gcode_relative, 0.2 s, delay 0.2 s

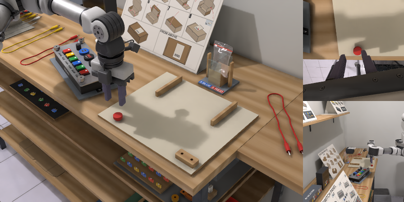R 557 -133 75, -1 2 -100, 17 -98 -2, 39. Base. Camera -36 -823 736, 59 54 -60, 66 -75 -4

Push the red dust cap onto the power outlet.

G4 P0
